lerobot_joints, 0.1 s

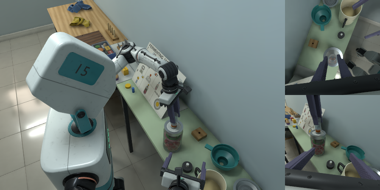R joints 119 70 -127 131 -77 14 -13, 450 -92 189, 44 78 -44, 87 -50 0, 128. L joints 112 34 -86 101 107 -93 25, 453 103 239, 13 -12 -98, -69 -72 0, 33. Torso joints 358. Base. Camera 224 -529 1035, 9 71 -70, 98 -17 -4
{"right_j1.pos": 119.1, "right_j2.pos": 70.5, "right_j3.pos": -126.5, "right_j4.pos": 130.8, "right_j5.pos": -76.8, "right_j6.pos": 13.9, "right_j7.pos": -12.7, "right_grip.pos": 100, "left_j1.pos": 112.0, "left_j2.pos": 34.4, "left_j3.pos": -86.5, "left_j4.pos": 100.6, "left_j5.pos": 106.6, "left_j6.pos": -92.7, "left_j7.pos": 24.7, "left_grip.pos": 26, "t1.pos": 358.4, "forward.pos": 0.0, "left.pos": 0.0, "turn_left.pos": 0.0}

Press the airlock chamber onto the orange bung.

{"right_j1.pos": 119.0, "right_j2.pos": 70.4, "right_j3.pos": -126.5, "right_j4.pos": 130.6, "right_j5.pos": -76.6, "right_j6.pos": 13.9, "right_j7.pos": -12.8, "right_grip.pos": 100, "left_j1.pos": 111.4, "left_j2.pos": 34.6, "left_j3.pos": -86.7, "left_j4.pos": 101.0, "left_j5.pos": 106.1, "left_j6.pos": -92.2, "left_j7.pos": 24.8, "left_grip.pos": 18, "t1.pos": 358.4, "forward.pos": 0.0, "left.pos": 0.0, "turn_left.pos": 0.0}
